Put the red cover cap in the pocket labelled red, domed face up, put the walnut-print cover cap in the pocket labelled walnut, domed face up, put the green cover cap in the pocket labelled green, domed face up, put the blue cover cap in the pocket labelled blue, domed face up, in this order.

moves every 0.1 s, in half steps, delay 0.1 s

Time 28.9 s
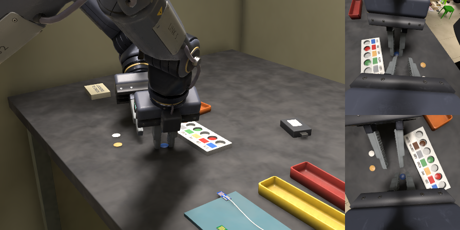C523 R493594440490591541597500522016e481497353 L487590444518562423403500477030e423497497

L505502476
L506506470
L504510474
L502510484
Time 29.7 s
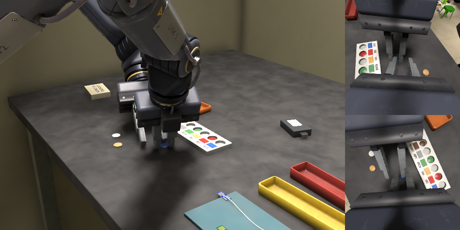C523 R493594440490591541597500523016e481497353 L489593438518562423403500477030e427499495

L499506497
hold
hold
hold
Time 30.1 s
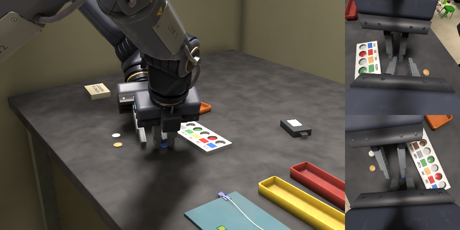C523 R493594440490591541597500522016e481497353 L489593438518562423403500477030e427499495

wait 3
R500498496 L499506497
R500498494
R501498492
R502498490
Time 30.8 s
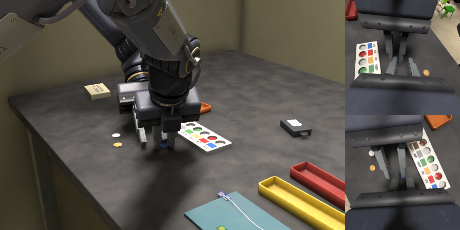C523 R494594439490590542597500523016e481498352 L489593438518561423403501477030e427499495

R501498487
R502498486
R500496489
R502498490 L498504499500500500500
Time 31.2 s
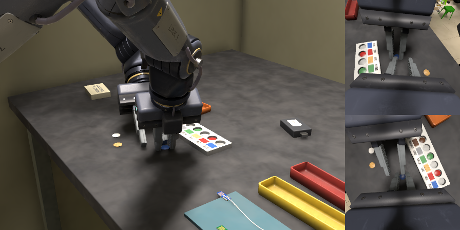C523 R494594437490591541597500522016e480497351 L489594438518562423403500477030e427499495

R501498487
R502498486
R502496486
R503498488
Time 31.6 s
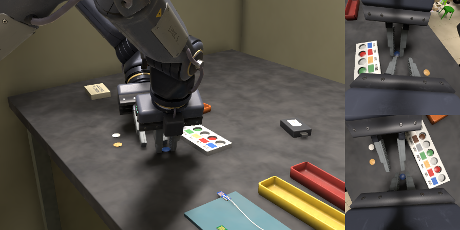C523 R495594434490591541597500522016e480497348 L489594438518561423403500477030e427500496

R501498492
hold
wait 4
L497498503
L496492505
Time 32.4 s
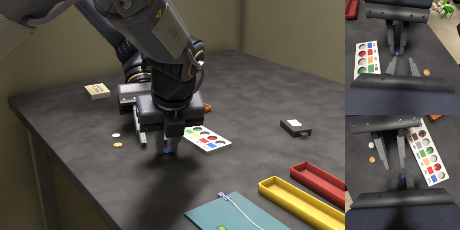C523 R495594433490591541597500523016e480497348 L489594438518561423403500477030e427500496

R496498509 L496488505
R492498520 L497488503
R491500527 L497494503
R491500527
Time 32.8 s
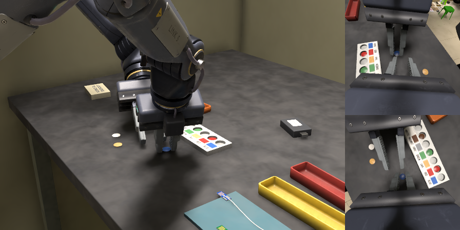C523 R494594435490591541597500522016e480497349 L489592439518561423403500477030e426498495

R495500517
R496500511 L498498499
hold
R498500499500500500510
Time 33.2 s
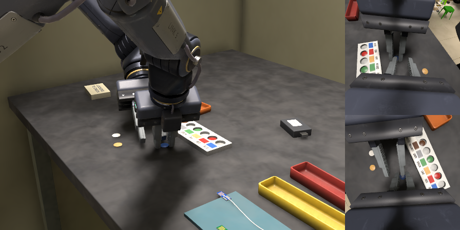C523 R493594440490591541597500523016e481497353 L488592439518561423403500477030e426498495

R498500499500500500505
R498500499
hold
hold
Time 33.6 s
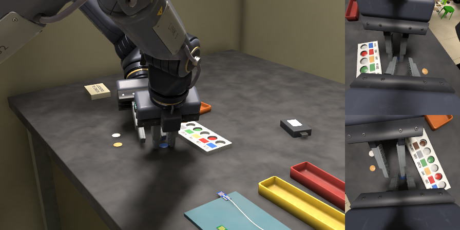C523 R493594440490591541597500523025e481497353 L488592439518561423403500477030e426498495

hold
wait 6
R498496499
hold
R497498501
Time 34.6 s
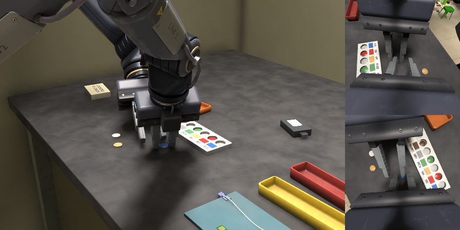C523 R493594440490591541597500523021e481497353 L488592439518561423403500477030e426498495

R497500501500500500479
hold
hold
hold
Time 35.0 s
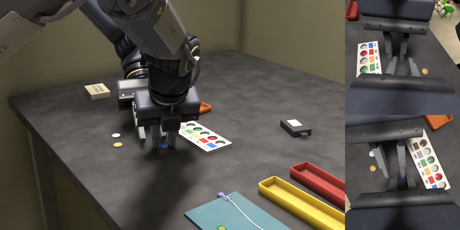C523 R493594440490591541597500523019e481497353 L488592439518561423403500477030e426498495

hold
hold
hold
hold
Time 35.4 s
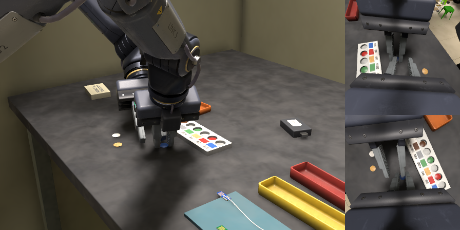C523 R493594440490591541597500523016e481497353 L488592439518561423403500477030e426498495

hold
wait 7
L499502497
L500504496
L500504494
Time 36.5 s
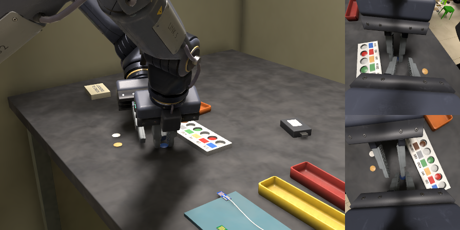C523 R493594440490591541597500523016e481497353 L488592439518562423403500477030e426498495

L498504495
L498504495
L499506497
L499508497
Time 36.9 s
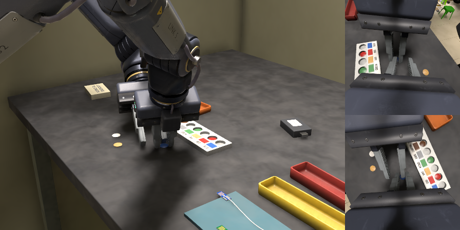C523 R493594440490591541597501523016e481497353 L489593438518561423403500477030e427499495

R500500500 L499510497
R499500497
R500500494
R501500492
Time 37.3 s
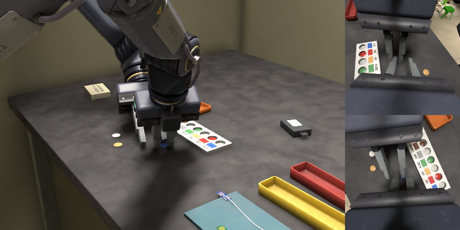C523 R493594440490591541597500523016e481497353 L489593438518561423403501477030e427499496

R502500490
hold
L498510499
hold
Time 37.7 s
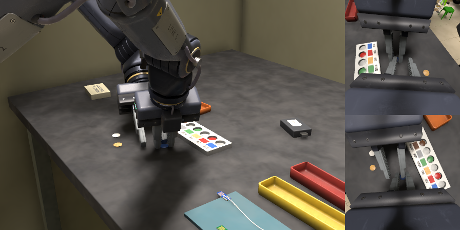C523 R493594439490590542597500522016e481497352 L489593438519560422403501477030e427500496

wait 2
R500502494 L498512499
L498514499
R501504492
R501504487
R502504486
R502504486
R502504486
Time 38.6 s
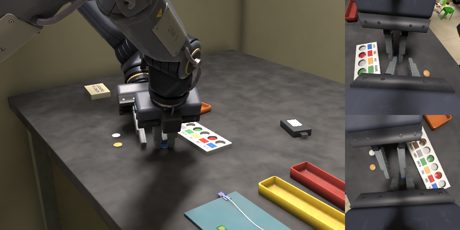C523 R494594439490590543597500523016e481498351 L489593437519560422403501478030e427500496

L497514503
hold
hold
hold
L497516503
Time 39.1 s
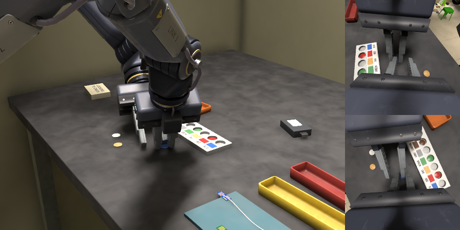C523 R494594439490590543597500523016e481498351 L489593437519560422403501478030e427500496

L497518503
R501504487 L497516501
R499504491 L497518503
hold
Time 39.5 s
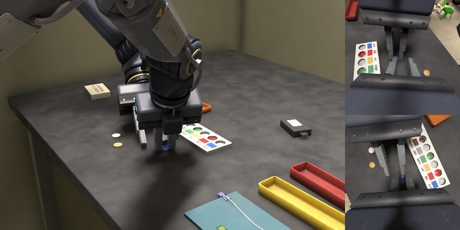C523 R494594437490590542597500522016e481497350 L489594438518560422403500477030e427500496

R500504494 L496518505
hold
hold
hold
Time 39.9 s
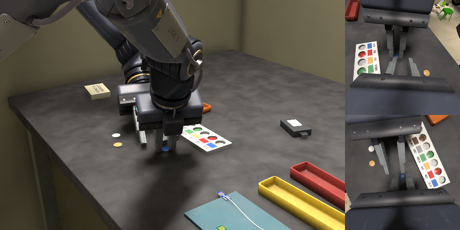C523 R494594436490590542597500522016e481497350 L489594438518560422403500477030e427501496

hold
hold
hold
hold
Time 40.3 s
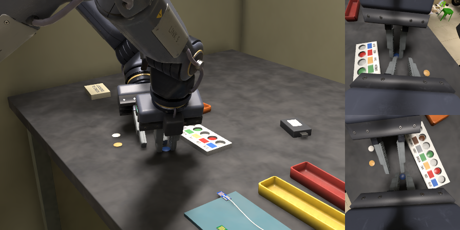C523 R494594436490591541597500522016e481497350 L489594438518559422403500477030e427501496

hold
hold
hold
hold
